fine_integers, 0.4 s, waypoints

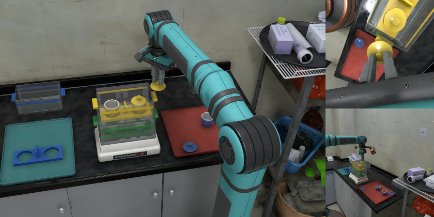R 495 281 1039, 0 0 -100, 43 90 0, 16. Base. Camera -653 77 1893, 75 12 -65, 18 -98 2
49484,28114,103949,6876,30610,-26,1609,0,0,0

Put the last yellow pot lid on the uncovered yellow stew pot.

44661,40831,107566,6882,30667,39,13,-7,-21,1
